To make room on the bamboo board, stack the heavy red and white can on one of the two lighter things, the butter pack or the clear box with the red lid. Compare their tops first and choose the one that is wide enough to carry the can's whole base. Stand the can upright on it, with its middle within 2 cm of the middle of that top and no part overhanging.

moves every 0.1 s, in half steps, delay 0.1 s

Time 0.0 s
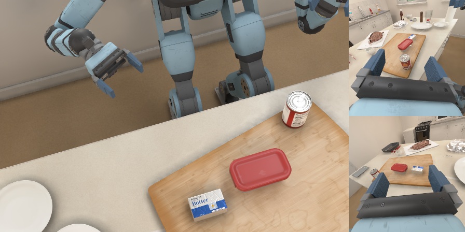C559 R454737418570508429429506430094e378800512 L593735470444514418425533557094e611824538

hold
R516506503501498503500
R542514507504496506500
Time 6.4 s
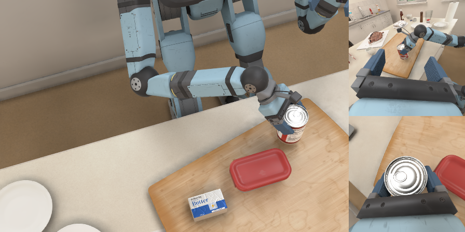C559 R569780406564565459447500415074e457799460 L593735470444514418425533557094e611824538

R460426453501516498500
R448446439500516500500
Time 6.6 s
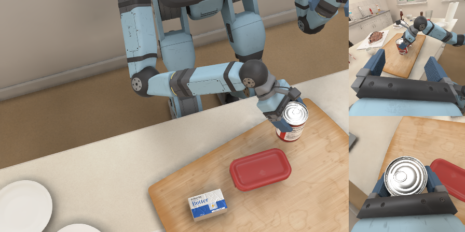C559 R565771402562564456442500419074e458795457 L593735470444514418425533557094e611824538

R439470430500516500500
R436490426498516499500
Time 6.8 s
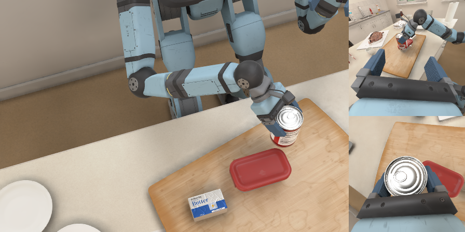C559 R559766395559565452437500422074e457792454 L593735470444514418425533557094e611824538

R439506430498516499500
R446512438500514500500
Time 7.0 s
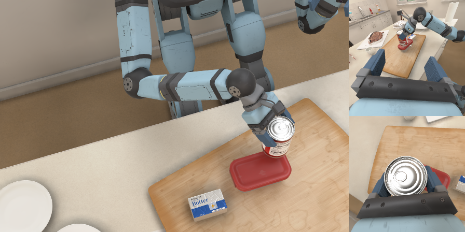C559 R551767385556564448431500427074e452790452 L593735470444514418425533557094e611824538

R457514452500510500500e482502503
R469512467498508499500
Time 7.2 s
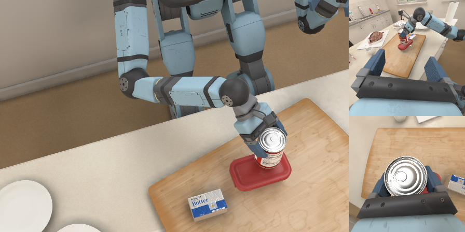C559 R546769379554565446428500430074e449790452 L593735470444514418425533557094e611824538

R483510482
R492504493
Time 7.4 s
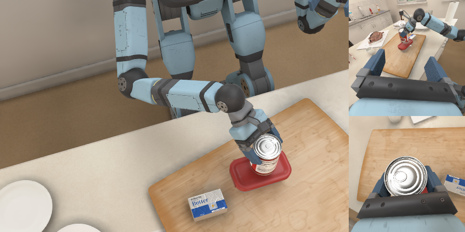C559 R544770376552564444427500432074e448790452 L593735470444514418425533557094e610824538

hold
hold
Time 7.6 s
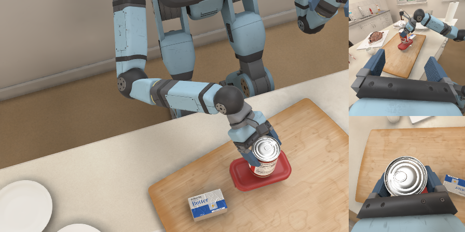C559 R543770376552564444427500432074e448790453 L593735470444514418425533557094e610824538

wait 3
R501496503
hold
hold
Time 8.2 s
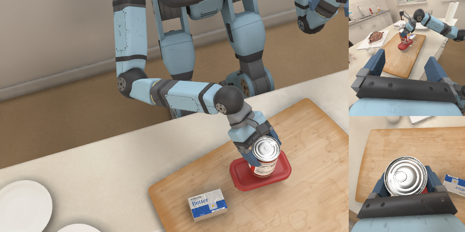C559 R544770376552564444427500432074e448790452 L593735470444514418425533557094e610824538

hold
R499510502
